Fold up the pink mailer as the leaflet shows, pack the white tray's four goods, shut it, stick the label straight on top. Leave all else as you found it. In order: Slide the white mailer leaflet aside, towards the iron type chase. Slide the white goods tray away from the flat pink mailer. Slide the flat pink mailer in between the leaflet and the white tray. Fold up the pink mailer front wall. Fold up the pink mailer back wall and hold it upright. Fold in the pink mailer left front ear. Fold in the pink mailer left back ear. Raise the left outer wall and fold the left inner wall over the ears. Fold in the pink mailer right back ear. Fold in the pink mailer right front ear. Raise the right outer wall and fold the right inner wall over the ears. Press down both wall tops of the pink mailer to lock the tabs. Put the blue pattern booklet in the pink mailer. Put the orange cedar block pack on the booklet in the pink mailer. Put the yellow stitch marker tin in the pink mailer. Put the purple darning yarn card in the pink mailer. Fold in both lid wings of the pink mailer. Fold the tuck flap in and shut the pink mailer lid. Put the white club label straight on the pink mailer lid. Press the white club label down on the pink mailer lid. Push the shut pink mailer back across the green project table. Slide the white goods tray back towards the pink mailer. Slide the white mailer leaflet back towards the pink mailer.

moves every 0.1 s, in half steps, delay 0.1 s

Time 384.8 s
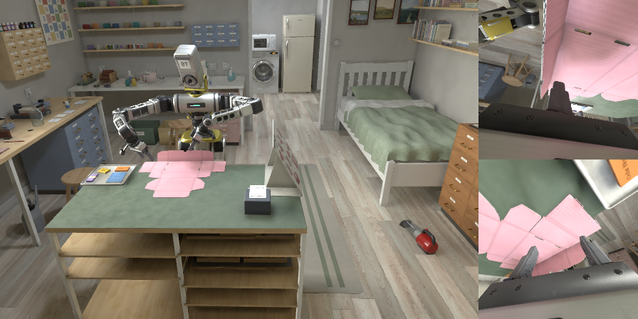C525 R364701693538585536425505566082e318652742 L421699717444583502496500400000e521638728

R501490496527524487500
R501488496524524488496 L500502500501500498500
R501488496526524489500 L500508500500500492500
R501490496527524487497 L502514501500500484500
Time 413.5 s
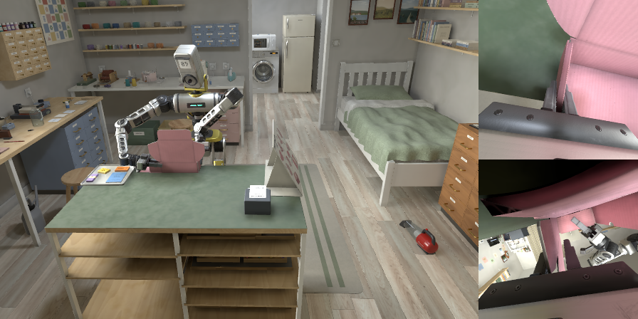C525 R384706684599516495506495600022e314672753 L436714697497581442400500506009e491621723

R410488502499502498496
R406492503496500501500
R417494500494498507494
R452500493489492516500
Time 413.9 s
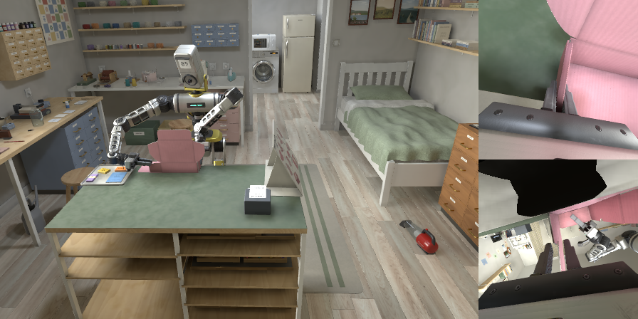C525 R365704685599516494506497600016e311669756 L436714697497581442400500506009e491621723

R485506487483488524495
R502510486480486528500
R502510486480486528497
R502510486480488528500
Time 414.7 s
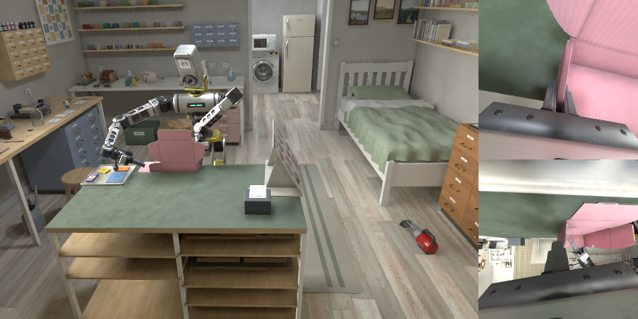C525 R361707680586550502485523596000e314664749 L436714697497581442400500506009e491621723

R551516510489494509500 Le492500500
R538512519484492506500
R515506521476488506500
R502502523471484507500
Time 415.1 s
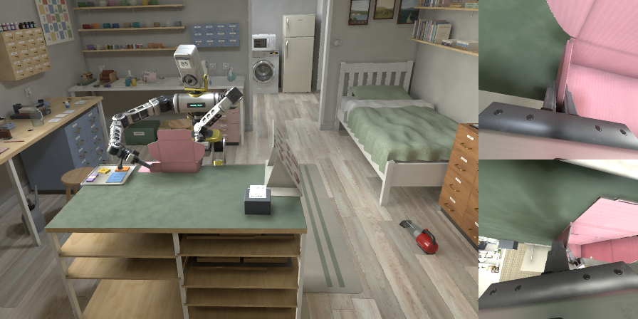C525 R369709682582557500476533591000e311662752 L436714697497581442400500506009e491620723

R499502525469482506500
R501504525469482506500
R505504526469484506500
R508502523469484506500
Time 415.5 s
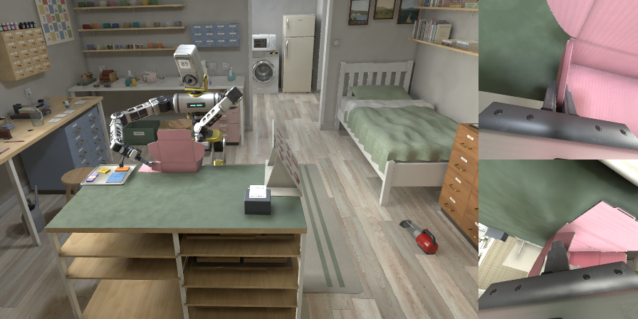C525 R369709688579561497463552577000e307661759 L436714697496581442400500507009e491620723

R511502522471482507500
R513502522471482508500
R513502520471482508500
R514502516471482508500 L500508500
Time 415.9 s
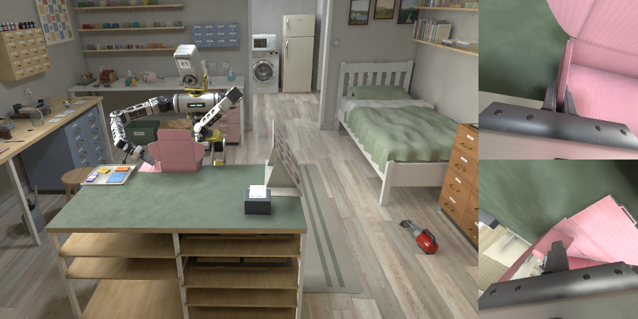C525 R372710693576564492451565558000e305660763 L436714697496581442400500507009e491620723

R517502515471482508500
R517502513471482508500
R517504513471482508500
R518504511471480508500
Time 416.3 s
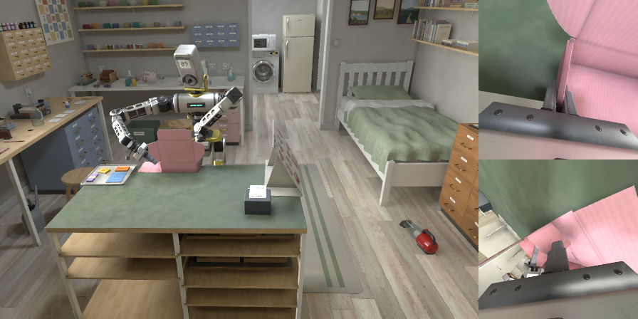C525 R375710696573567488440572535000e304659766 L436714697496581442400500507009e491620723

R520502510470480510500
R521502506472482511500
R524502504472482511500
R524502503472482511500
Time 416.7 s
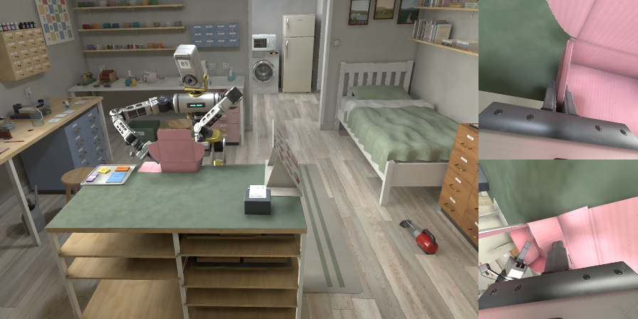C525 R380710698570569483431572509000e303659767 L436714697496581442400500506009e491620723

R527502501472482513500
R539504492473490515500
R553502481472498517500
R555502465470504517500
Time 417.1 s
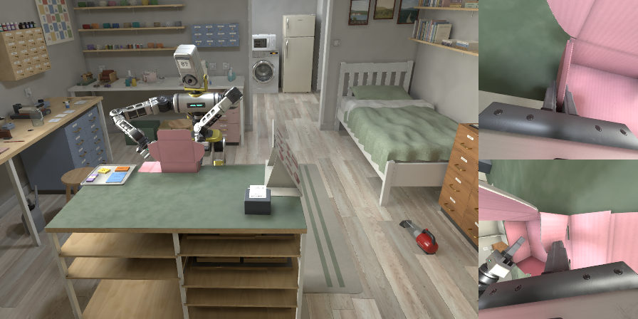C525 R387711697564572475424563487000e305660763 L436714697497581442400500506009e491620723

R548500453469504514500e523510454
R533500457475502508500
R519500468481502503500
R507502481489502501500
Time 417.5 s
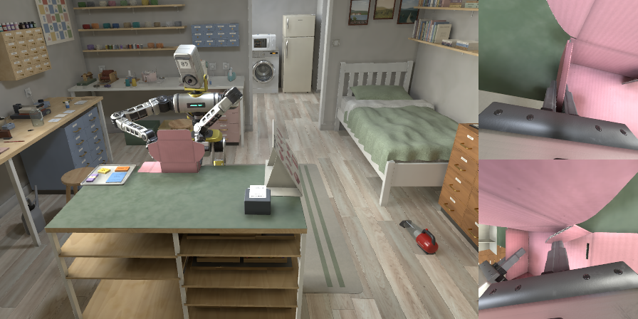C525 R396711689558571459418553477000e309663756 L436714697497581442400500506009e491620723

hold
hold
R498502501
R490502514507500498500
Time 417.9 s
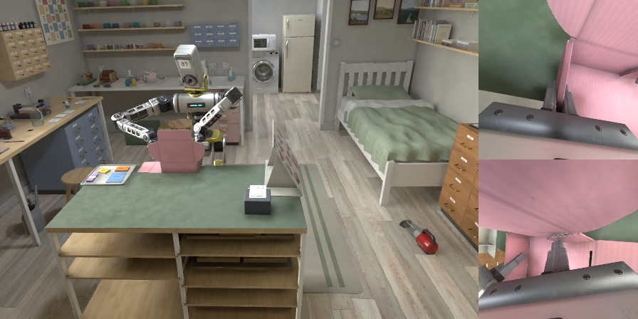C525 R397711687557569456418552476000e309663756 L436714697497581442400500505009e490620723

R482500528516498496500
R470500540522498494500
R461500545527498491500
R451500536528498487500
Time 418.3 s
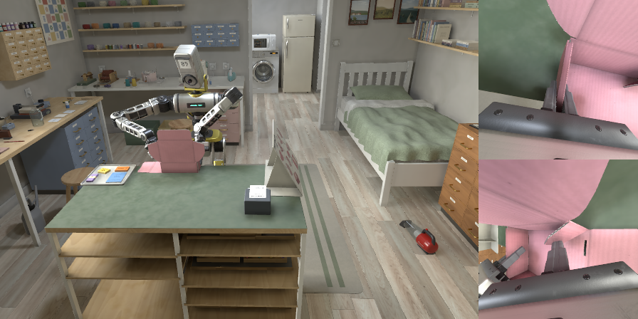C525 R392711694560572466420558482000e306660762 L436714697497581442400500506009e491620723

R449500521530500483500
R456498509530506483500
R466498501529512485500
R482500499519510491500
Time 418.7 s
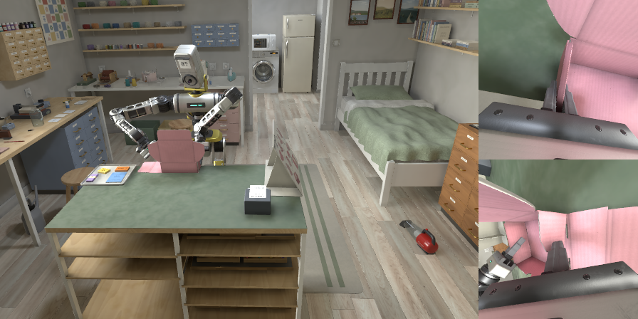C525 R382710698568571480428569498000e303658767 L436714697497581442400500506009e491620723

hold
hold
hold
hold
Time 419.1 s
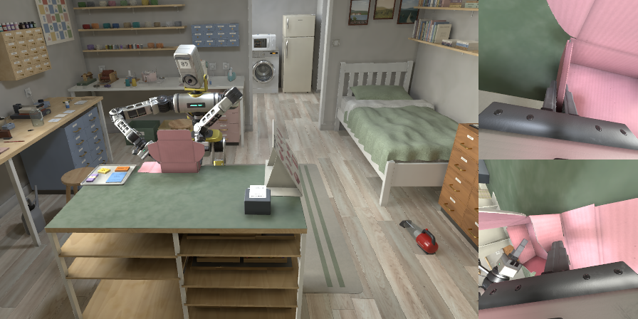C525 R380711698569570481430571505000e303658768 L436714697497581442400500506009e491620723

R488504507506502508500
R473506515512504518500
R469508521511504528500
R472510526507500535500
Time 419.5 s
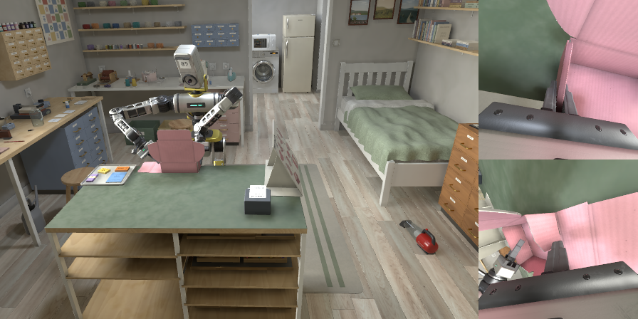C525 R377711701562577484424564509000e303656768 L436714697497581442400500506009e491620723

R474508528506498537500
R474508528506498537500
R474508528506498539500
R474508528504498538500
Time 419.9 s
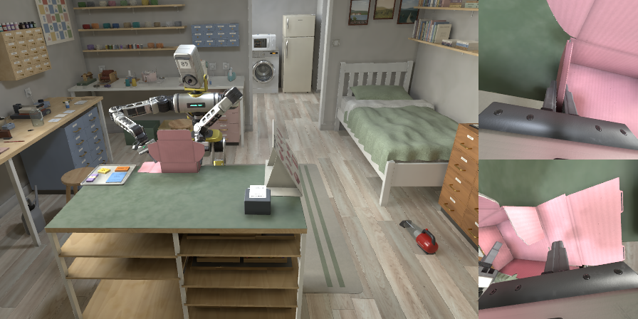C525 R371713707539591488409540511000e303655767 L436714697497581442400500506009e491620723

R474506528504496537500
R474506528506496537500
R474504528506498539500
R473504530504498538500e508494477
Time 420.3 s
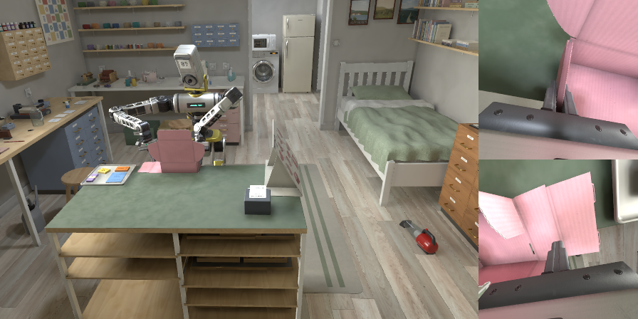C525 R365714713512599492401512510000e304655764 L436714697497581442400500506009e491620723

R473504536504498537500
R477506546505498535500
R488508557504498524500
R499508562503500511500
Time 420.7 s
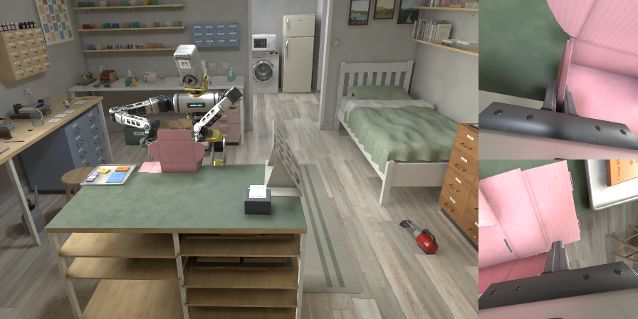C525 R360715722485599495401486508000e305655761 L436714697497581442400500506009e491620723

R514506554503500505500
R531506540
R546506515
R550506491501500498500
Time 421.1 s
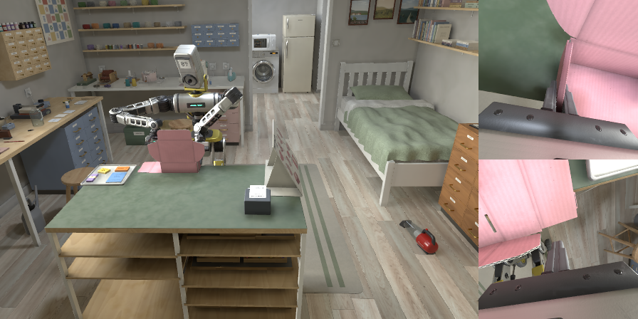C525 R364717732482598496402482508000e307657757 L436714697497581442400500506009e491620723

R541502472500500494500
R525500463501500490500
R509498459502500484500
R500496456502498478500
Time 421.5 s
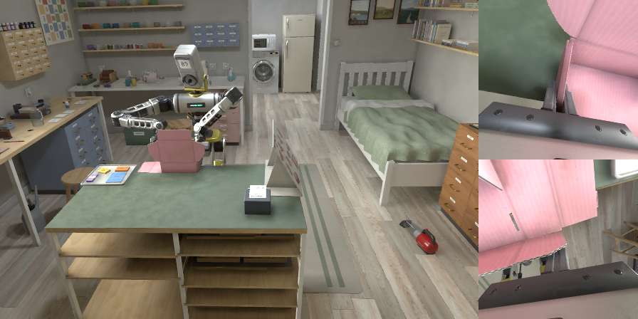C525 R372717726487599496401487508000e310658752 L436714697497581442400500506009e491620723

R503496445500498469500
R518496436499500465500
R537494440501500465500
R556494449501500465500
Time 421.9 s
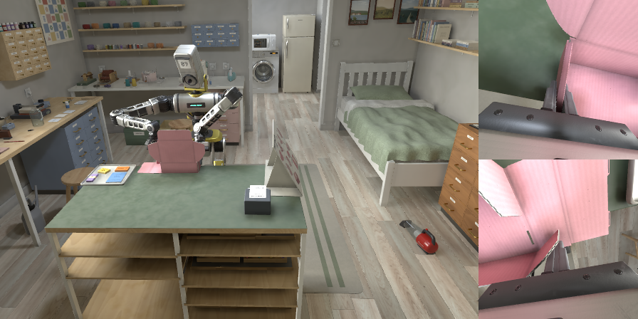C525 R374716715510599497401510507000e309658755 L436714697498581442400500504009e490620723

R571498468501500473500e522506467
R580500489500500484500e528512460
R577502513e529514462
R567504535499500498500
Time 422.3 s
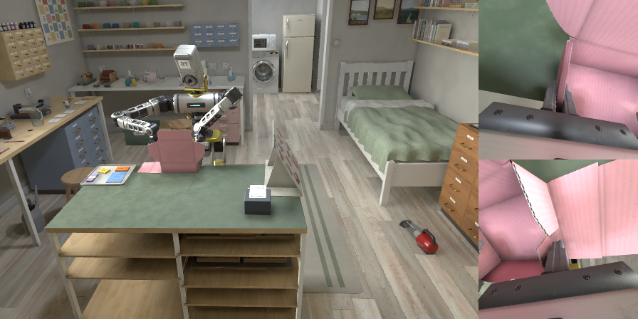C525 R389715709527596498404527507000e314660747 L436714697497581442400500505009e490620723

R548506542
R529506537
R513504522
hold
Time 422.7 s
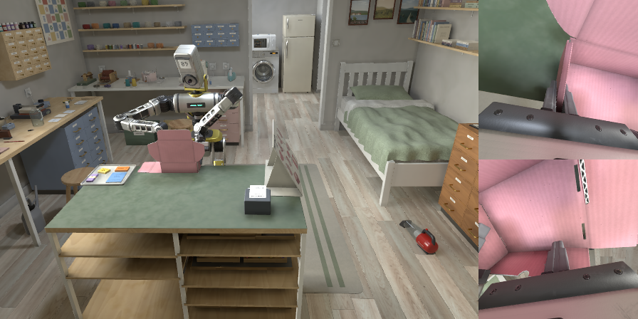C525 R399716717527596497404527507000e317662745 L436714697496581442400500507009e491620723

R501502504
R499502502
R492500492
R481498478
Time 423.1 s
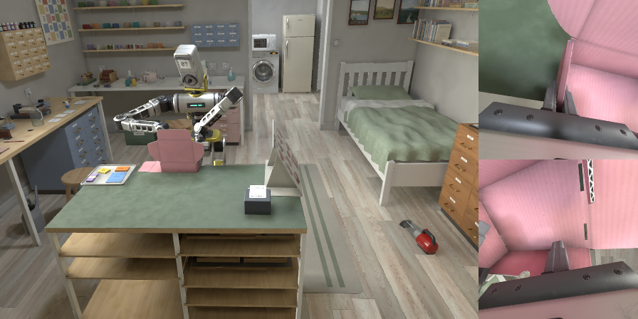C525 R398716717527596498404527507000e317662745 L436714697496581442400500507009e491620723

R465496461
R456496457
R443496466
R432498483
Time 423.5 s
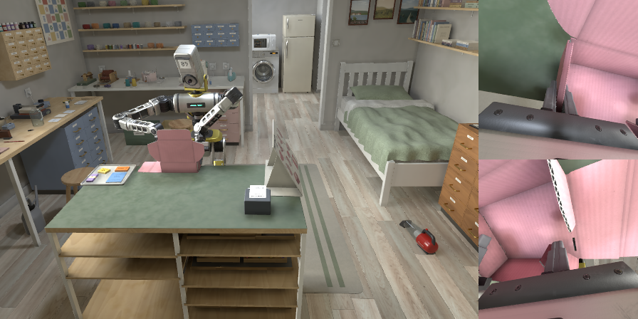C525 R389715709527596498404527507000e313660749 L436714697496581442400500506009e491620723

R422498503502504499500
R417496516504510495500
R414494524506514487500
R416492527508518479500
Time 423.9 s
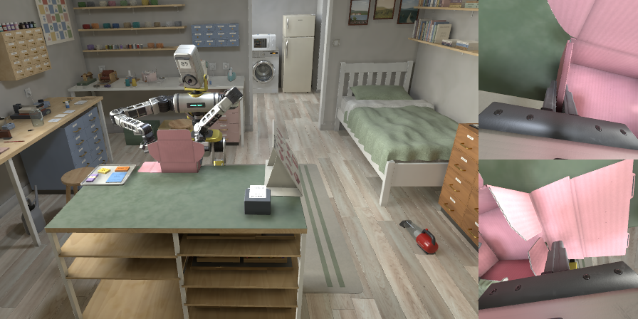C525 R371714712532595498406532514000e304656764 L436714697496581442400500506009e491620723

R416494525509522475500
R414500524509522475500
R415510522509522475500
R419518517508520477500
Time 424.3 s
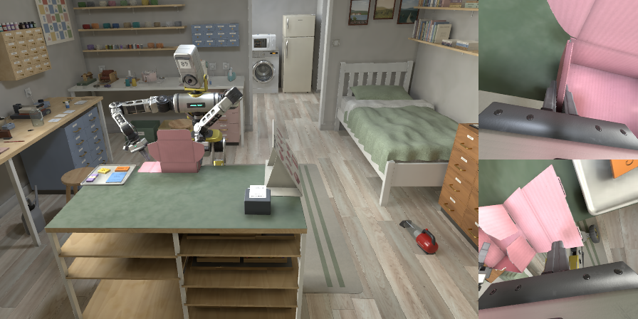C525 R353714717549587497418547531000e299650783 L436714697496581442400500506009e491620723

R439518512507514483500
R461512508505510489500
R480508505
R491504502501502498500
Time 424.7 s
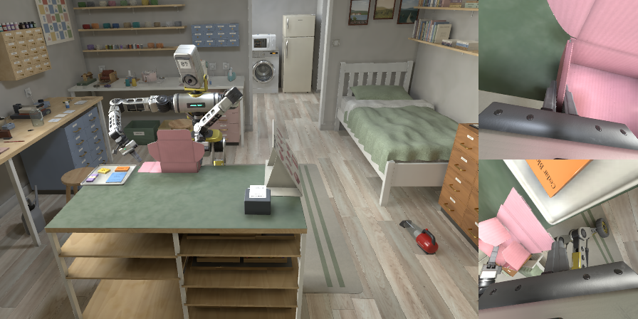C525 R343717719557582496425554539000e299648788 L436714697497581442400500506009e491620723

hold
hold
hold
R505516497
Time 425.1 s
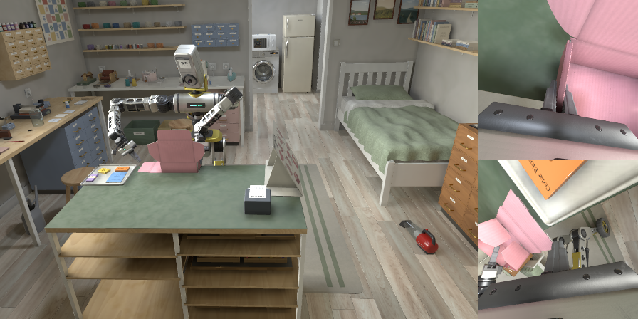C525 R343717719557582495426554539000e299648788 L436714697497582442400500506009e491620723

R509530496
R513536497
R515534498
R518520497
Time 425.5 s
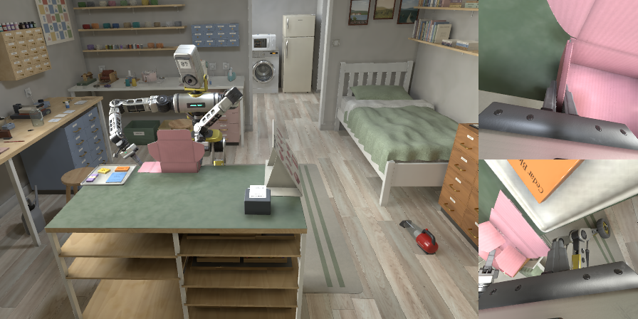C525 R345724719557582496426554539000e299650785 L436714697497581442400500506009e491620723

R517502498
R511482499
R505466497
R507448496
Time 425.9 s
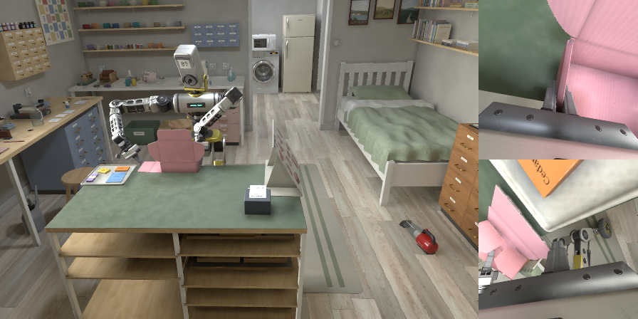C525 R348721719557582496425554539000e299649786 L436714697497581442400500506009e491620723

R514436495
R524434494
R529438492
R532448490495492503500
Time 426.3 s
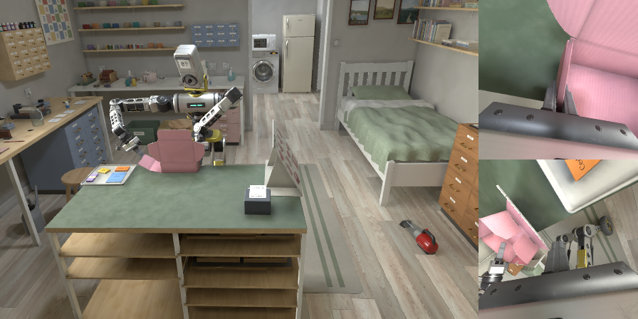C525 R351709718557582495425554539000e299648787 L436714697497582442400500505009e490620723

R532460488487482503510
R530474488481476501506
R528482489479474502500
R527484487477474502500
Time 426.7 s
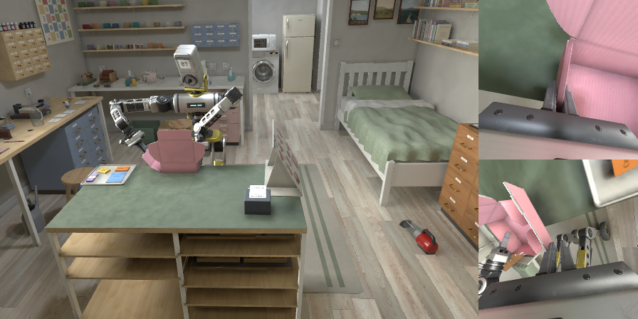C525 R358700715555583494419555520010e299648784 L436714697497581442400500505009e490620723

R530482483477474502505
R539476471479484502500
R546472461480494505514
R545484456480500513500e507504458 Le498504499
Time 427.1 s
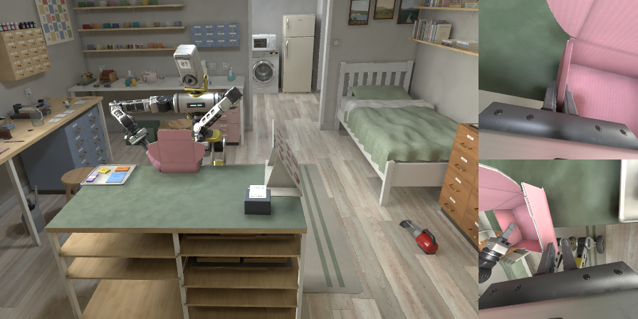C525 R366695710554583488416555500024e300650778 L436714697497581442400500505009e490620723

R540496461480504521506e510504455
R533500470482506526500e513508452
R527502478487508532503e517506445
R523498486488510534500
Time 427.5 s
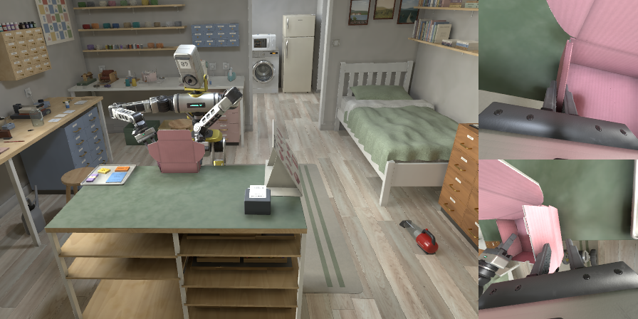C525 R374695703537590475407537497032e303651767 L436714697497581442400500505009e490620723

R521496491489510532503
R520494495491512533500
R521494498491512533510
R523496498487510532500
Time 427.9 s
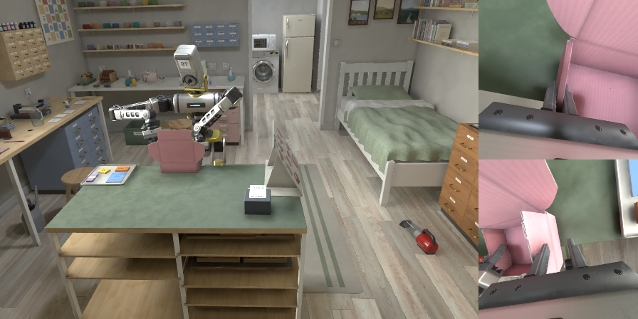C525 R378693702511593466401513503045e309651754 L436714697497581442400500505009e490620723

R526502497484510527522
R528522495477508516500
R530542496471502507506
R523546498475500501500
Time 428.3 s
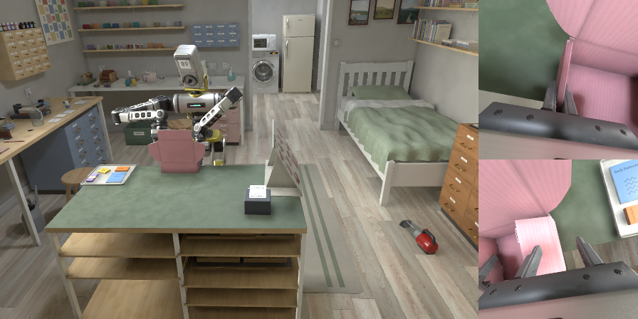C525 R384697701496587450400499508072e316654744 L437714697497581442400500505009e490620723

R515538500484498500500
R508524500492498500500
R502514501
R502512501
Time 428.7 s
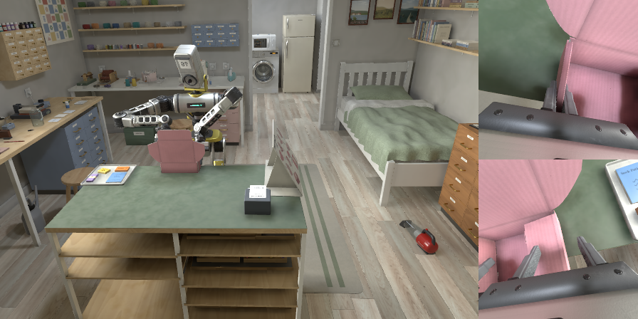C525 R386702701496582442400500508072e316658744 L436714697497582442400500505009e490620723

hold
hold
hold
hold
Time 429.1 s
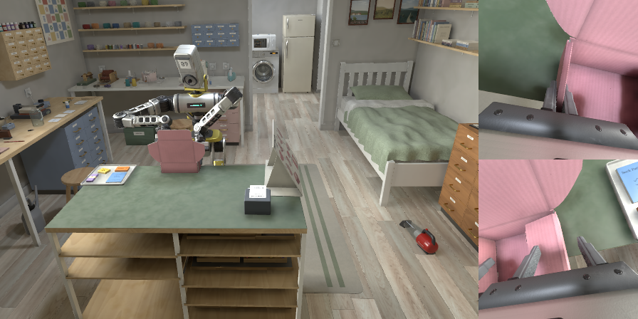C525 R386702701496582442400501507072e316658744 L436714697497581442400500505009e490620723

R503522497502498501494
R506536493501496502482
R506550493
R500552494501498502487 L499508502
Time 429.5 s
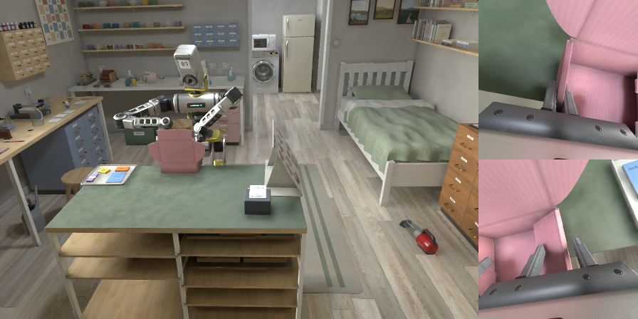C525 R387708700497581442400501506054e318661743 L437714697497581442400500505009e490620723

R496544493
R495534488502500501500
R494520490
R497508495
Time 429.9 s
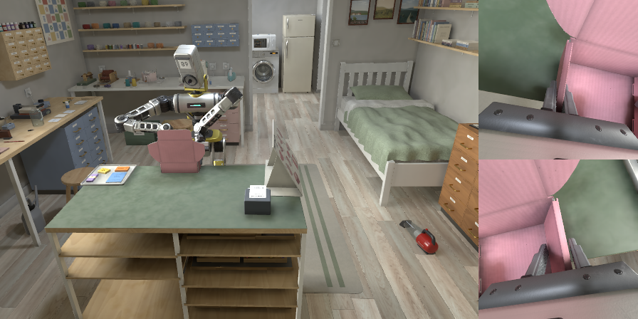C525 R387715698497582443400500505041e318664744 L436714697497581442400500505009e490620723

hold
R498502499500500500493
hold
hold
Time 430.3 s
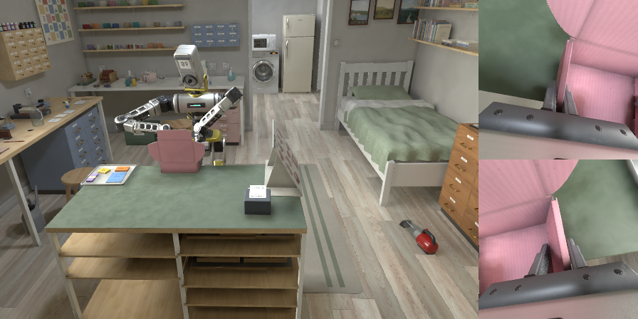C525 R386715698497582443400500505035e317664744 L436714697497581442400500506009e490620723

R501500498
R499500498500500500493
R494500498
R490500499500500500490
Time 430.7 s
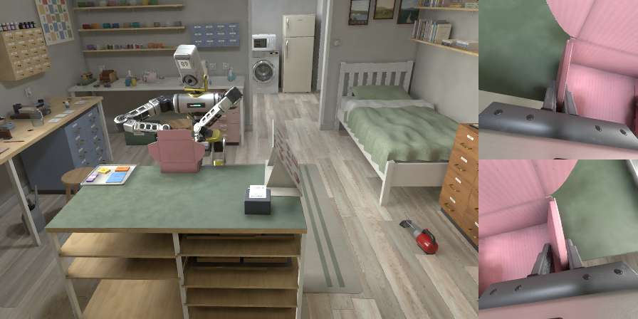C525 R386715698497582443400500505028e317664744 L436714697497582442400500505009e490620723

R487500501499500502490
R487500501499500502493
hold
R494500498
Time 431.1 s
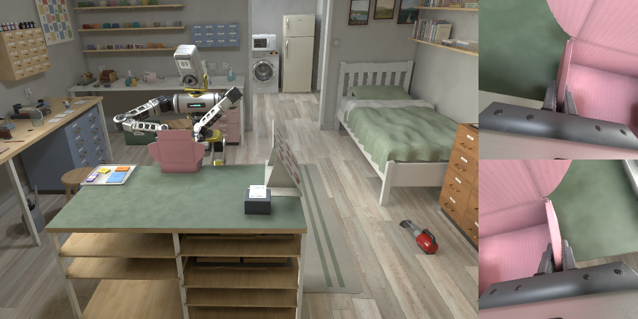C525 R384715699498582442400501505013e315663747 L436714697497581442400500506009e490620723

hold
hold
hold
R500500500500500500500 L500500500500500500500
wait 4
R498500499499500502493 L502504501
R498502499499500502493 L502508501502498501500
